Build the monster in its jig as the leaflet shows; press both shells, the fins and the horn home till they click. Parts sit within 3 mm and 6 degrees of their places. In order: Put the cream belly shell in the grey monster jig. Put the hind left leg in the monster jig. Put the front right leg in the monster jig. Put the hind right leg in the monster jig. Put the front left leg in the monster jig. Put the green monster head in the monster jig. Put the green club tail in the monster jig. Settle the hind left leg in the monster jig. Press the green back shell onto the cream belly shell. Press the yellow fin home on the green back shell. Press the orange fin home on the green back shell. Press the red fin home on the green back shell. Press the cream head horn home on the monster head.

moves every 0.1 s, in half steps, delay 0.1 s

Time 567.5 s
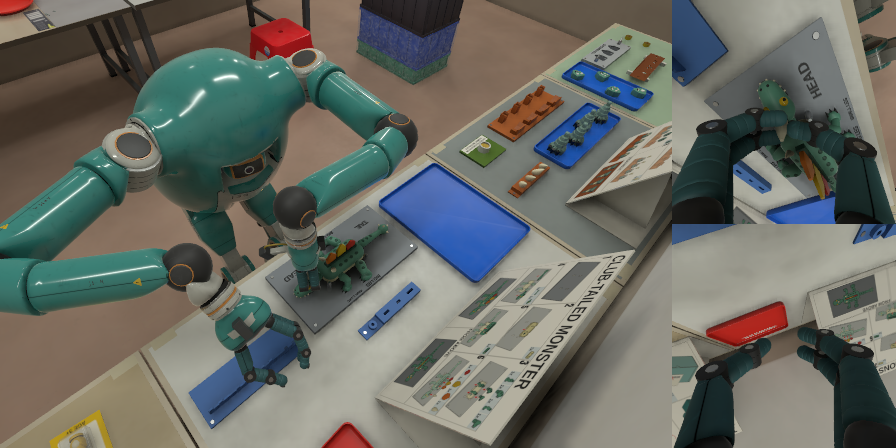C552 R487662300564565459572468562029t500477646i512523646m488522646e375627318 L492680352507600503487498599000t500511629i512495629m488492631e536630407

Lt500500499i500498501m500500499
Lt500506500i500491501m500493500
Lt500512500i500484501m500485500
Lt500514502i500481502m500484501
Li500482502m500485501
hold
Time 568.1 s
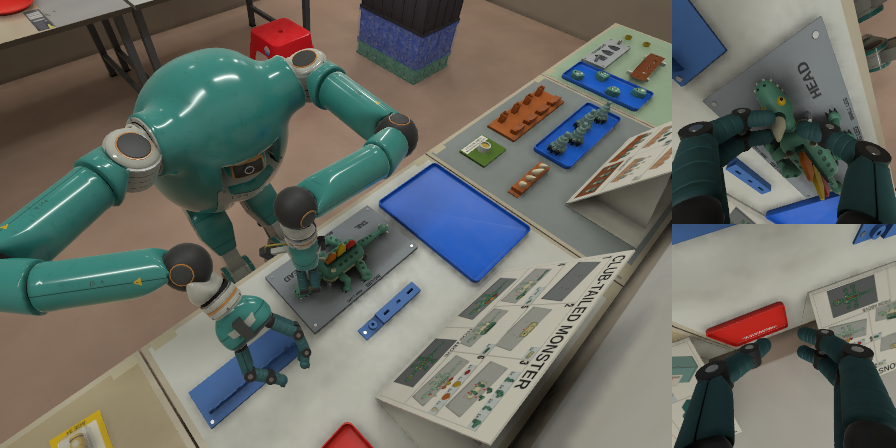C552 R487662300564565459572468562029t500477646i512523646m488522646e375627318 L492681353507600503487498599026t500523630i512480630m488479631e536630407

Li500496500m500497500
Lt500501499i500501500
Lt500500499m500501500
Li500501500
L500490500
L500474500e497470501
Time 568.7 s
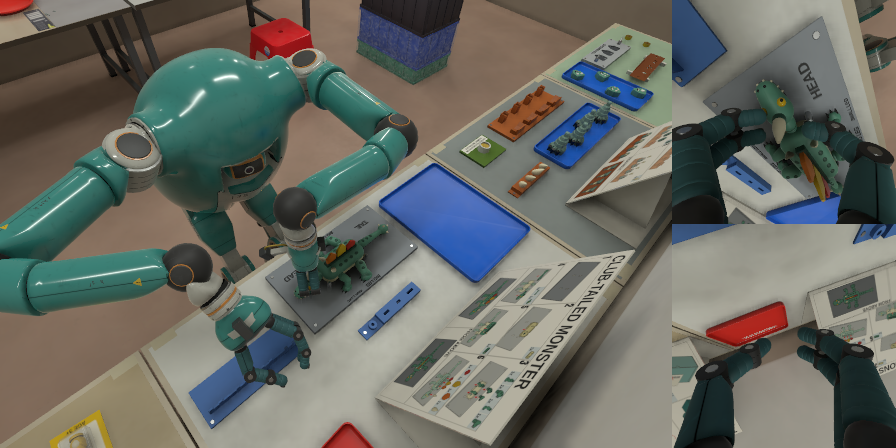C552 R487662300564565459572468562029t500477646i512523646m488522646e375627318 L492680352507600503487498599035t500526629i512475630m488474631e536630407

L500460500e499452506
L500454500e496450505
L507452503496500498500
L525448509494500495500
L548450519488502492500
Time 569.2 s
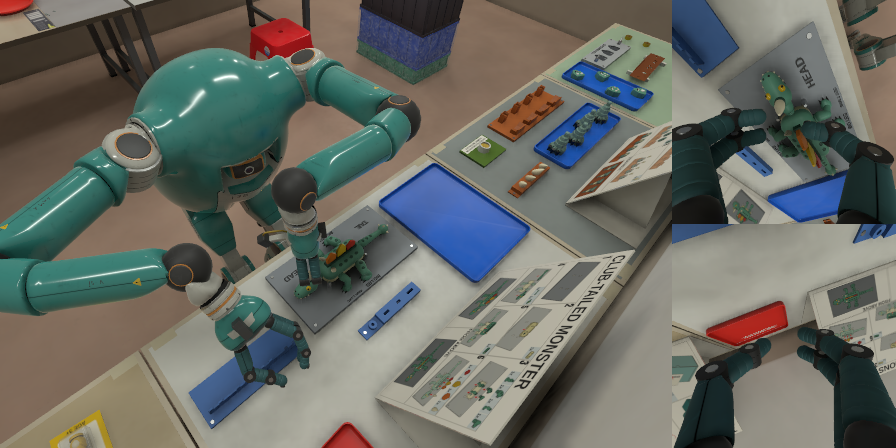C552 R487662300564565459572468562029t500477646i512523646m488522646e375627318 L493669353508600501487500599034t500526629i512475630m488474631e536620409

L573454528483502490500
L589462536479502488500
L597472537477502488500
L597480537477502488500
L599488538480502487500
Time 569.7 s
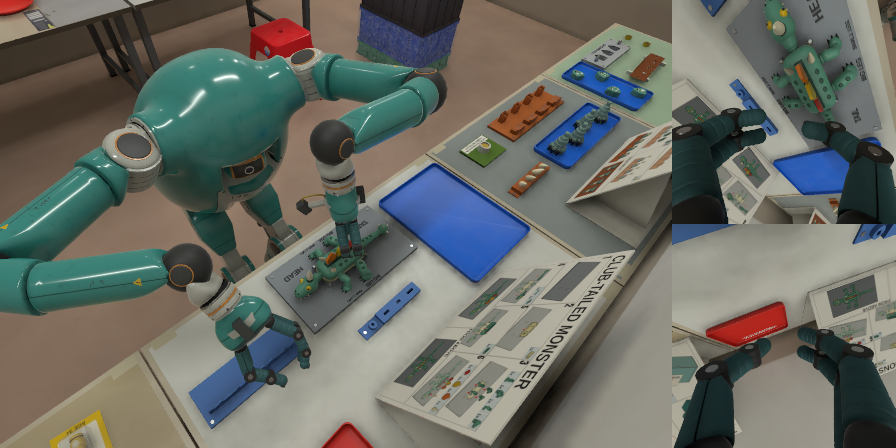C552 R487662300564565459572468562029t500477646i512523646m488522646e375627318 L518658362519596481490521597034t500526629i512475630m488474631e554615430

L599490538480502487500
L601494539477502488500
L600496536477502488500
L600500536479502488500e530508610
L599502538477502488500
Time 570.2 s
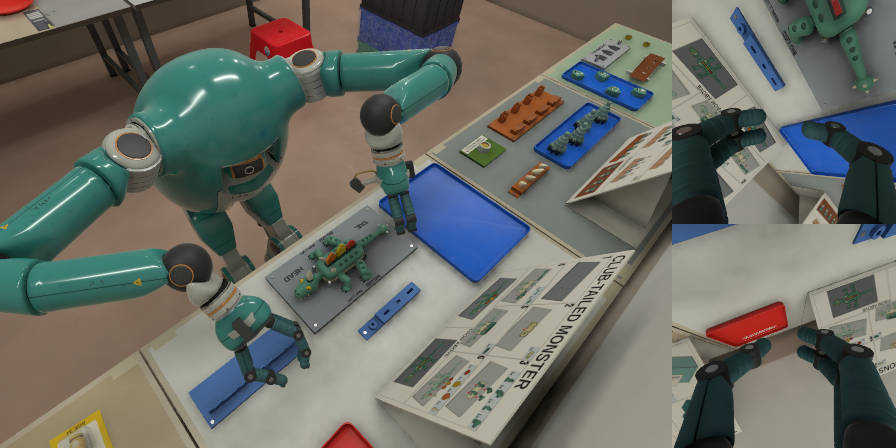C552 R487662300564565459572468562029t500477646i512523646m488522646e375627318 L546657371529587461496542591034t500526629i512475630m488474631e565617458

L599504538478502486500
L599506538478502486500
L600510536477502488500
L596512535477502488500
L588514533479502488500
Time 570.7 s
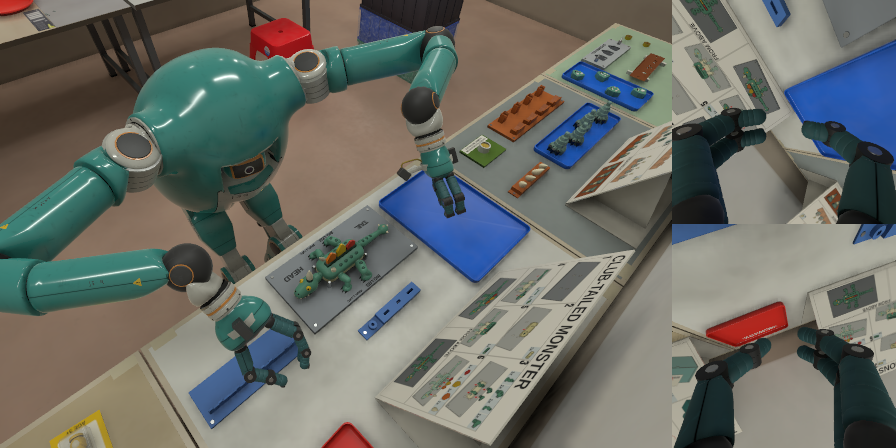C552 R487662300564565459572468562029t500477646i512523646m488522646e375627318 L573658381538573443504560580034t500526629i512475630m488474631e566621487

L573516528483502490500
L550518520486502492500
L530514511491500496500
L512506503496500498500
L503500499498500499500
